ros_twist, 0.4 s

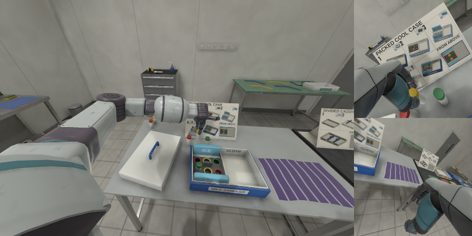R 460 -424 232, 1 0 -100, 100 0 1, 60, tips 22 18 153, 30 98 155, 6 98 155. L 780 350 140, 0 0 -100, -84 -55 0, 25, tips 21 -32 153, 29 -77 155, 6 -77 155. Base. Head 39 34. Camera 151 56 699, 65 52 -56, 63 -78 0

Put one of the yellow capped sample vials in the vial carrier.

right_twist: {linear: {x: 0.000, y: 0.000, z: 0.000}, angular: {x: 0.00, y: 0.00, z: 0.00}}
right_gripper: {position: 0.060}
right_thumb: {thumb_x: 0.000, thumb_y: 0.000, thumb_z: 0.000}
right_index: {index_x: 0.000, index_y: 0.000, index_z: 0.000}
right_middle: {middle_x: 0.000, middle_y: 0.000, middle_z: 0.000}
left_twist: {linear: {x: -0.086, y: -0.099, z: 0.173}, angular: {x: 0.00, y: 0.00, z: 0.00}}
left_gripper: {position: 0.010}
left_thumb: {thumb_x: 0.000, thumb_y: -0.007, thumb_z: -0.003}
left_index: {index_x: 0.001, index_y: 0.004, index_z: -0.002}
left_middle: {middle_x: 0.000, middle_y: 0.000, middle_z: 0.000}
cmd_vel: {linear: {x: 0.000, y: 0.000}, angular: {z: 0.000}}
head: {pan: 0.00, tilt: 0.00}
